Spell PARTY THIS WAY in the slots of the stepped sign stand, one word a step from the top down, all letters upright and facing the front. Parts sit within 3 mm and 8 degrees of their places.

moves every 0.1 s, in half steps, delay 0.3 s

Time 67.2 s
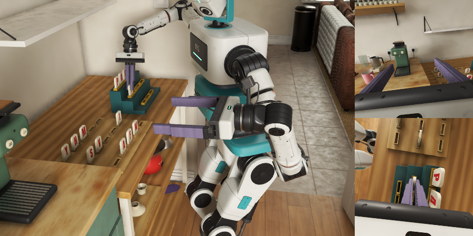C527 R441668657494595470402500520007e509588714 L491602453405507530529494595128e579655473

hold
hold
hold
hold
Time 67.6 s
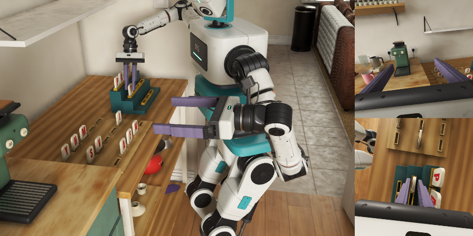C527 R441668657494595470402500520024e509588714 L491602453405507530529494595128e579655473

hold
hold
R500482500
R500460500
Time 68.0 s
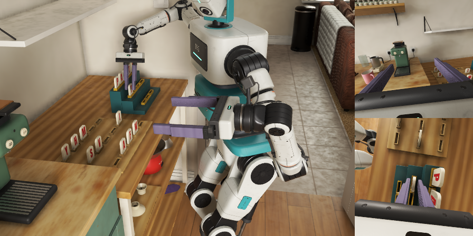C527 R441668657494595470402500520024e509588714 L491602453405507530529494595128e579655473

R499432496
R496416490
R488422474
R479440458497500500500
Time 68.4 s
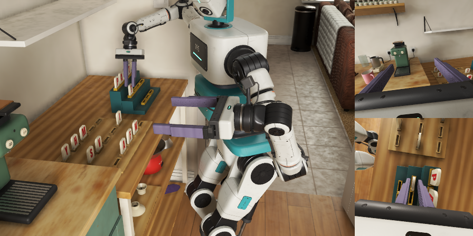C527 R441662657494595470402500520024e510587714 L491602453405507530529494595128e579655473

R471468446e422628478
R467488436497500500500
R462500424
R459512414498500501500
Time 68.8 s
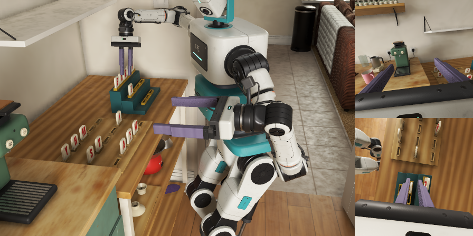C527 R438646651494595469402500521024e505596714 L491602453405507530529494595128e579655474

R457520405497500503500
R455524404496500501500
R454524405496500501500
R454524405
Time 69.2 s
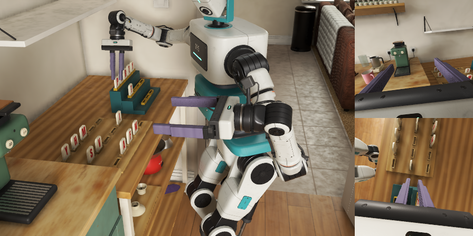C527 R430647633494594468402500520024e485618702 L491602453405507530529494595128e579655474

R455524404495500504500
R455524404494500502500
R454524405494502502500
R452526406
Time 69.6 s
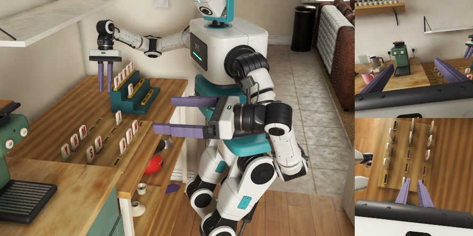C527 R420653612494594466402501520024e470625685 L491602453405507530529494595128e579655474

R454526405497500503500
R454526405494500502500
R452526406
R454530408
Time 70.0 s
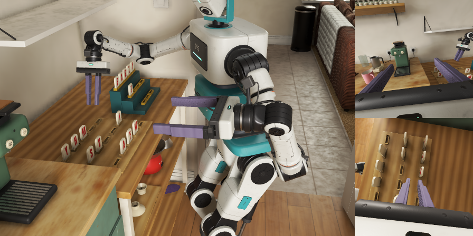C527 R410658591493593463402501521024e461628668 L491602453405507530529494595128e579655474

R457536415497500503500
R463540431
R473540452
R486530478
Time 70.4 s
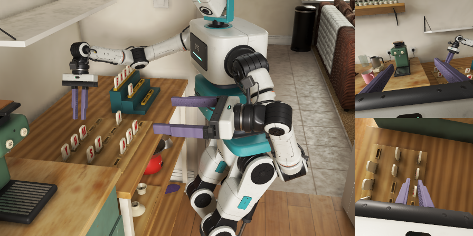C527 R400664570493592461402501520024e455627650 L491602453405507530529494595128e579655474

R493520495
hold
hold
hold
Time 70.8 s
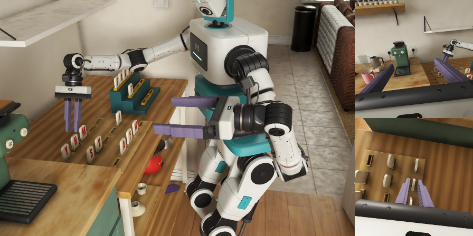C527 R396671562492592461402500520024e454626638 L491602453405507530529494595128e579655474

R500512503500502500500
R500526503
R500536503
R500538500
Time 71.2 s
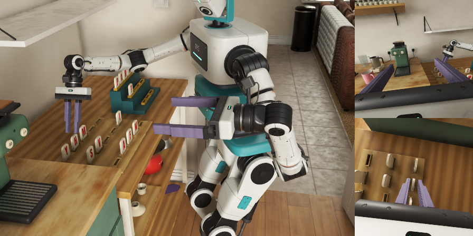C527 R395672562492592461402500520024e454627639 L491602453405507530529494595128e579655474

R500534500
R500526500e507518496
R500516500
hold
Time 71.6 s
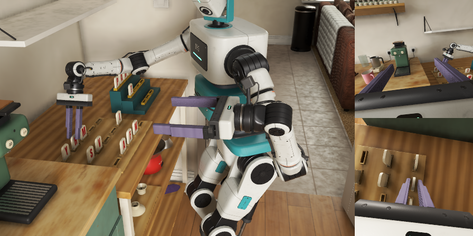C527 R395680562492592461402500521024e456630639 L491602453405507530529494595128e579655474

hold
R500498500500500500476
hold
R500500500
hold
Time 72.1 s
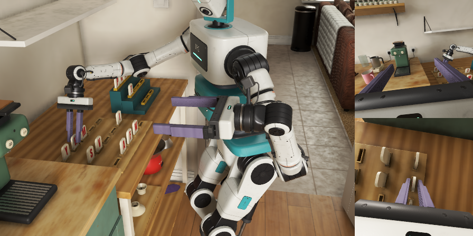C527 R395682562492592461402500521024e456632638 L491602453405507530529494595128e579655473

hold
hold
hold
hold
R500480500
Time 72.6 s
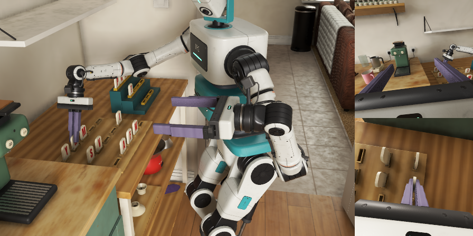C527 R395682562492592461402500521007e456632638 L491602453405507530529494595128e579655473

R501456502
R505432512
R512420529
R521422551
R532436570
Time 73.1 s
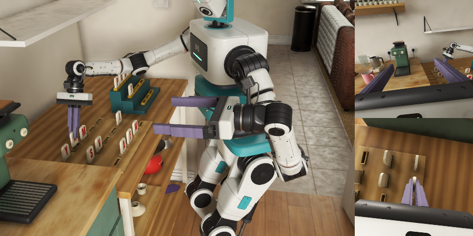C527 R396676562492592461402500521007e456630639 L491602453405507530529494595128e579655473

R540452585
R542464593
R545474596
R545478596e534508582
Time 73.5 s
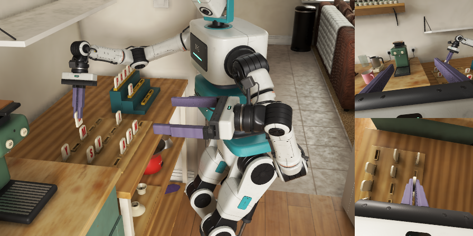C527 R401660575491591461402499521007e455627650 L491602453405507530529494595128e579655473

R543482598
R543482598
R545480596
R545480596
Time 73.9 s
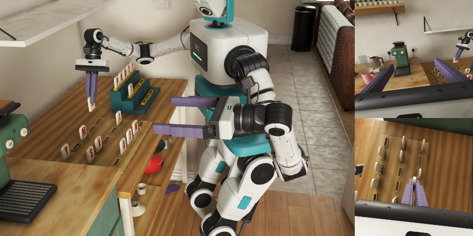C527 R411654596491591460402499521007e461628669 L491602453405507530529494595128e579655473

R543480598
R543480598
R543480598
R543482598
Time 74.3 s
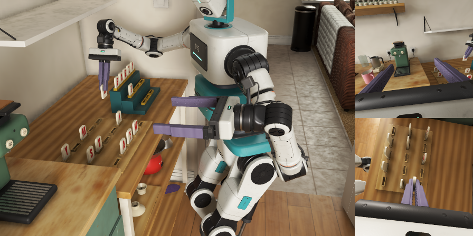C527 R420650617491591461402499521007e472626687 L491602453405507530529494595128e579655473

R539482590
R539484583
R535486570
R528488556
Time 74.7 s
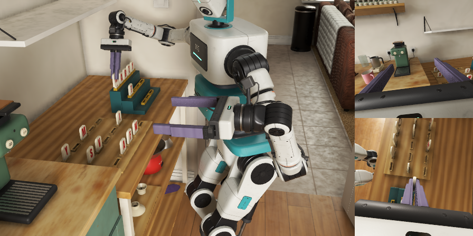C527 R430645638491591461402500521007e488617704 L491602453405507530529494595128e579655473

R521492548
R518494548
R523500557
R531514571
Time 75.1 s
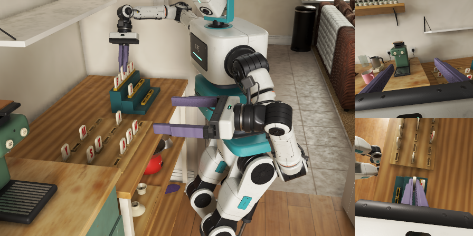C527 R436643652492592461402500521007e507591714 L491602453405507530529494595128e579655473

R531532569
R522554550
R512570529
R505576512
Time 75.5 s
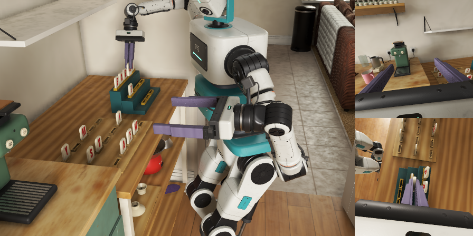C527 R442644666491591460402500521007e519577713 L491602453405507530529494595128e579655473

R501566502
R500540500
R500518500
R500506500
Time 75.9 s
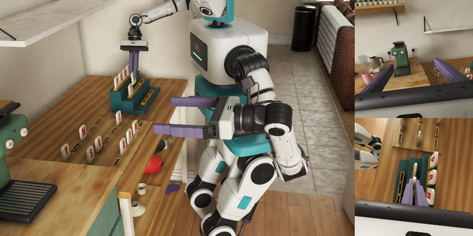C527 R445659671492591460402500521007e521576713 L491602453405507530529494595128e579655473

hold
R500500500
hold
R500502500
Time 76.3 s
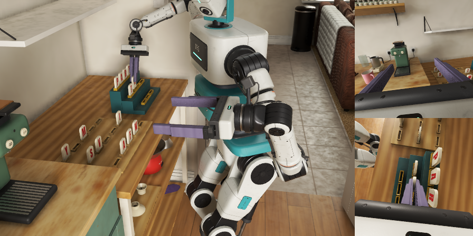C527 R444663671492592461402500521007e520578714 L491602453405507530529494595128e579655473

R500506500
R500510500
R500510500
R500510500
R500510500
R500512500
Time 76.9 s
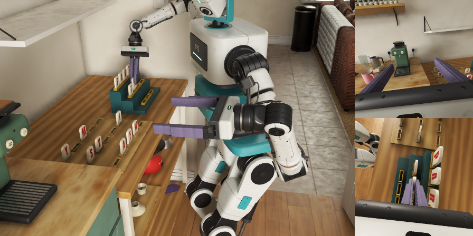C527 R444665671492592461402500521007e519578714 L491602453405507530529494595128e579655473

R500512500500498500500
R500510500
R500506500
hold
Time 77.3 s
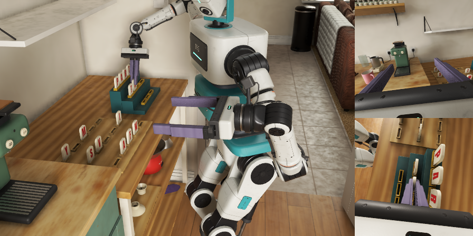C527 R444667671492592461402500521007e519579714 L491602453405507530529494595128e579655473

R500502500
hold
R500502500500500500517
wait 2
R500502500
hold
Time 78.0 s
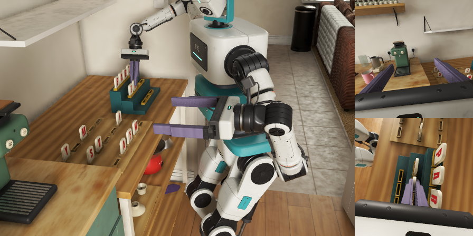C527 R444668671492592461402500520007e518579714 L491602453405507530529494595128e579655473

hold
hold
hold
hold
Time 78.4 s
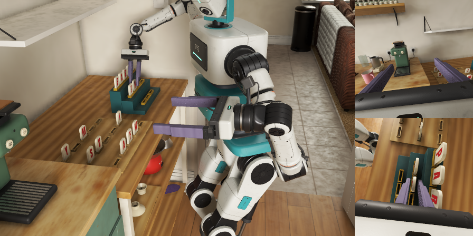C527 R445668671492592461402500520024e518579714 L491602453405507530529494595128e579655473

hold
hold
R500482500
R500460500
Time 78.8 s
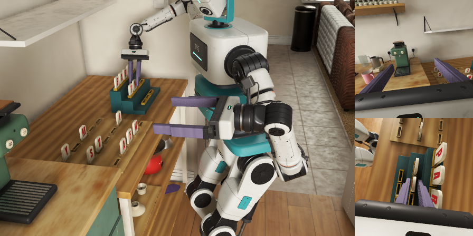C527 R444668671492592461402500520024e518579714 L491602453405507530529494595128e579655473

R500436497
R498422494
R496428480
R492444464502500499500
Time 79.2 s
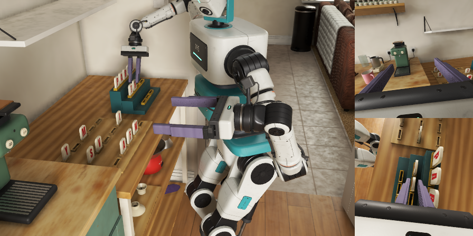C527 R444662671492592461402500520024e519578714 L491602453405507530529494595128e579655473

R487470442
R484492424502500499500
R482512412504500499500
R480526408504500499500
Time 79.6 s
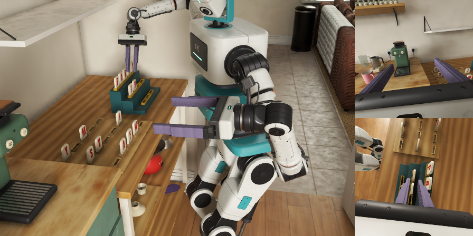C527 R443648665492592462402500520024e520576713 L491602453405507530529494595128e579655473

R480534414e420654493
R480534422503502500500e418660471
R478534418e418632449
R479536409503500500500e420598440
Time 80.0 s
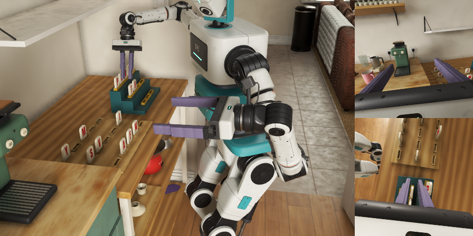C527 R439652646493593464402501520024e507590714 L491602453405507530529494595128e579655473

R480542408503500500500
R482544412503500500500
R483546427
R488546447
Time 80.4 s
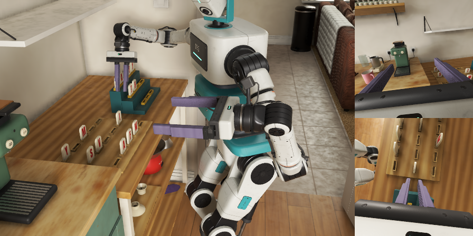C527 R435660628493594467402501521024e490619704 L491602453405507530529494595128e579655474

R494538468
R498524489
R500512497
hold
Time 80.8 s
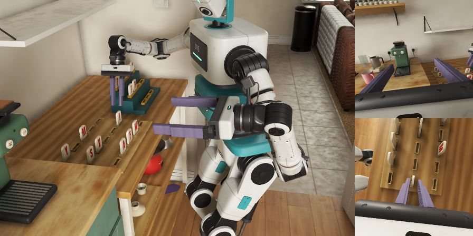C527 R432670614494594468402501521024e479630692 L491602453405507530529494595128e579655473

hold
R501510502501500502500
R501524502
R503534500
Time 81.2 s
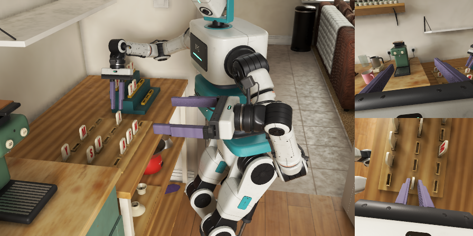C527 R431672613493594467402500521024e479632691 L491602453405507530529494595128e579655473

R500538500
R500534500
R500526500
R500514500
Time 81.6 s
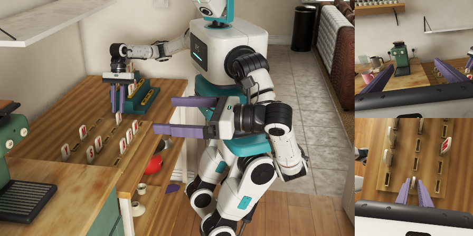C527 R432677613493594468402500521024e481633692 L491602453405507530529494595128e579655473

hold
hold
R500500500502500499476
hold
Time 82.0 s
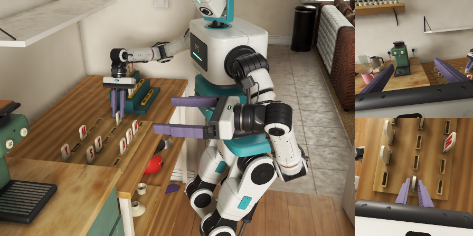C527 R432682613493594468402500521024e482635692 L491602453405507530529494595128e579655473

hold
hold
hold
hold
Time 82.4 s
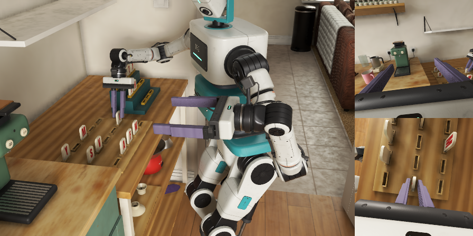C527 R432682613493595469402500521024e482635692 L491602453405507530529494595128e579655473

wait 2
R500482500
R501458502
R501432507
R505416517
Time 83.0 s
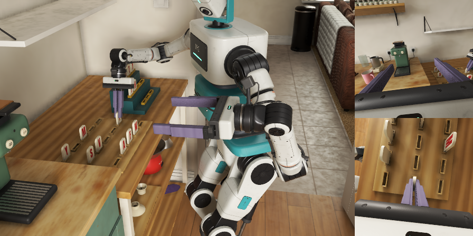C527 R432682613493595469402500521007e482635692 L491602453405507530529494595128e579655473

R509414537
R512422559
R516436576
R520450586
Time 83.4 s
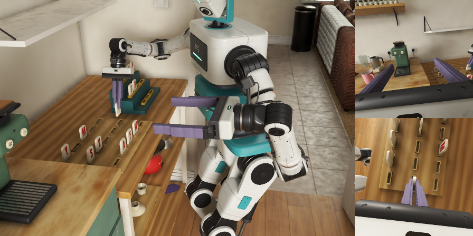C527 R432669615493595469402500521007e480630693 L491602453405507530529494595128e579655473

R521462591
R521470596
R521474593
R520474589500498500500
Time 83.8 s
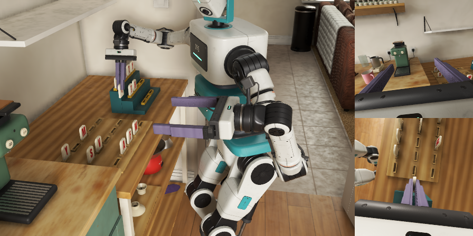C527 R436654630493595468402500521007e487619703 L491602453405507530529494595128e579655473

R518472590
R518472596
R519476600
R522484601
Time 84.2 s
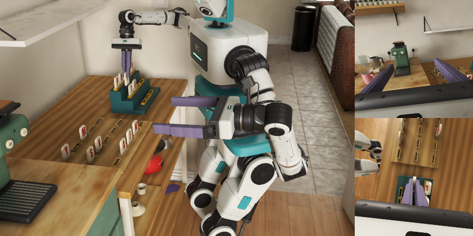C527 R440648651493595468402500520007e506593714 L491602453405507530529494595128e579655473

R522500592
R519520579
R512544556
R506564534
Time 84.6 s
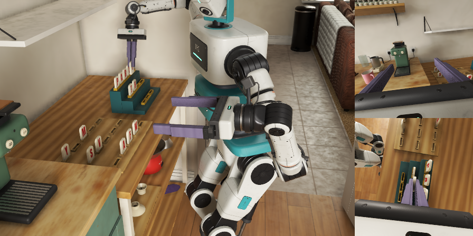C527 R444643672493594468402500520007e522575713 L491602453405507530529494595128e579655473

R503572516
R501568504
R500550500
R500528500
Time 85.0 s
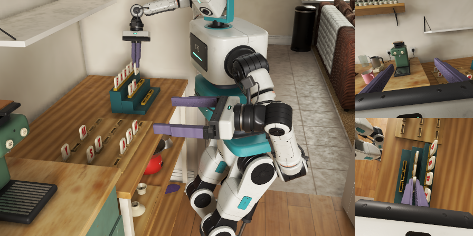C527 R447652685493594468402500520007e526574713 L491602453405507530529494595128e579655473

R499510498
hold
R500500500
hold
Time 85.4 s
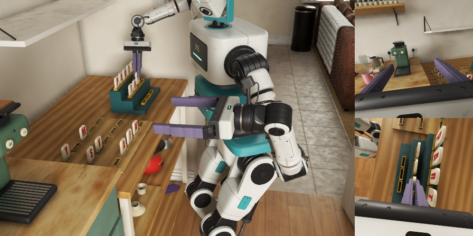C527 R447663686493595468402500520007e523577713 L491602453405507530529494595128e579655473

hold
R502502499500502500500
R502508499
R500510500
R500512500
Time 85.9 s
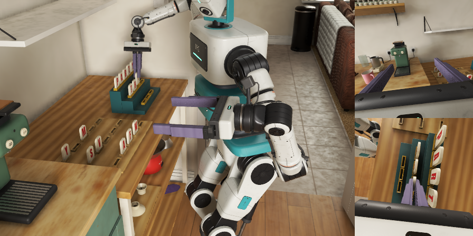C527 R447663686493595468402500520007e523577713 L491602453405507530529494595128e579655473

R500512500
R500510500
R500510500
R500512500
